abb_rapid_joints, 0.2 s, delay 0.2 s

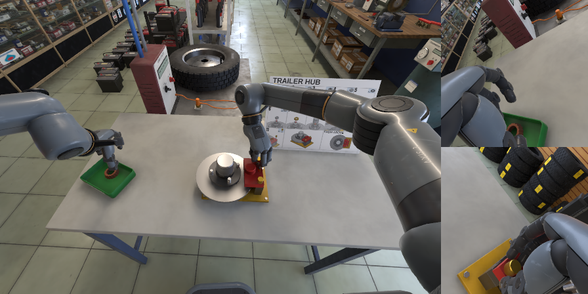R joints 78 39 -90 58 -72 106 15, 526 -154 963, 0 1 -100, -96 -30 0, 25, tips 17 27 123, 25 68 124, 6 69 124, -13 40 64. L joints 110 101 -122 124 -119 49 -109, 490 304 1037, 1 0 -100, -97 -26 -1, 29, tips 18 -16 108, 27 -78 109, 6 -44 75, -13 -40 66. Torso joints 729. Head -2 49. Camera 128 -3 1481, 66 -2 -75, -4 -100 0
T_ROB_R: MoveAbsJ [78.3,39.1,-90.3,57.9,-72.0,106.1,15.1], vmax, fine, tool0;
T_ROB_R: g_MoveTo 24.9;
T_ROB_R: Set_thumb [16.8,27.0,123.5];
T_ROB_R: Set_index [25.4,67.9,124.0];
T_ROB_R: Set_middle [5.6,68.8,124.0];
T_ROB_R: Set_ring [-13.1,39.9,64.2];
T_ROB_L: MoveAbsJ [110.0,101.2,-121.8,124.0,-119.4,49.4,-108.5], vmax, fine, tool0;
T_ROB_L: g_MoveTo 28.8;
T_ROB_L: Set_thumb [17.7,-15.5,107.6];
T_ROB_L: Set_index [26.8,-77.9,109.2];
T_ROB_L: Set_middle [5.6,-43.8,75.0];
T_ROB_L: Set_ring [-13.1,-40.1,66.2];
Set_torso [729.3];
Set_head [-2.1,48.8];

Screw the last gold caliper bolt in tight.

T_ROB_R: MoveAbsJ [80.1,38.7,-91.7,60.3,-75.8,106.4,8.3], vmax, fine, tool0;
T_ROB_R: g_MoveTo 26.6;
T_ROB_R: Set_thumb [16.9,26.7,123.5];
T_ROB_R: Set_index [26.0,69.3,124.2];
T_ROB_R: Set_middle [5.6,70.6,124.3];
T_ROB_R: Set_ring [-13.3,40.2,65.7];
T_ROB_L: MoveAbsJ [109.9,101.3,-121.8,123.9,-119.4,49.3,-108.6], vmax, fine, tool0;
T_ROB_L: g_MoveTo 29.0;
T_ROB_L: Set_thumb [17.5,-14.9,108.0];
T_ROB_L: Set_index [27.0,-78.2,109.2];
T_ROB_L: Set_middle [5.6,-43.8,75.1];
T_ROB_L: Set_ring [-13.3,-40.1,66.3];
